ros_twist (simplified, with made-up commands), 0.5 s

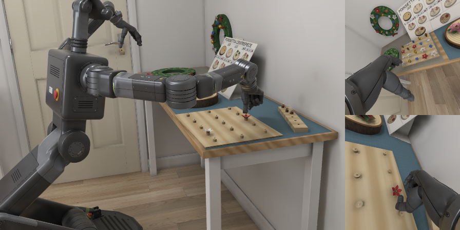R 608 -407 41, 0 0 -100, 85 52 0, 19, tips 17 23 107, 17 71 108, 6 43 74, -10 40 66, -22 39 60. L 477 394 265, 0 0 -100, -100 0 0, 96, tips 15 12 123, 21 -106 124, 4 -106 125, -13 -107 122, -28 -104 102. Base. Camera -377 -1479 501, 48 82 -30, 85 -52 -5

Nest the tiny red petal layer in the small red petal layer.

right_twist: {linear: {x: 0.001, y: 0.001, z: -0.035}, angular: {x: 0.00, y: 0.00, z: -0.02}}
right_gripper: {position: 0.019}
right_thumb: {thumb_x: 0.000, thumb_y: 0.000, thumb_z: 0.000}
right_index: {index_x: 0.000, index_y: 0.000, index_z: 0.000}
right_middle: {middle_x: 0.000, middle_y: 0.000, middle_z: 0.000}
right_ring: {ring_x: 0.000, ring_y: 0.000, ring_z: 0.000}
right_little: {little_x: 0.000, little_y: 0.000, little_z: 0.000}
left_twist: {linear: {x: 0.000, y: 0.001, z: 0.000}, angular: {x: 0.00, y: 0.00, z: 0.00}}
left_gripper: {position: 0.096}
left_thumb: {thumb_x: 0.000, thumb_y: 0.000, thumb_z: 0.000}
left_index: {index_x: 0.000, index_y: 0.000, index_z: 0.000}
left_middle: {middle_x: 0.000, middle_y: 0.000, middle_z: 0.000}
left_ring: {ring_x: 0.000, ring_y: 0.000, ring_z: 0.000}
left_little: {little_x: 0.000, little_y: 0.000, little_z: 0.000}
cmd_vel: {linear: {x: 0.000, y: 0.000}, angular: {z: 0.000}}
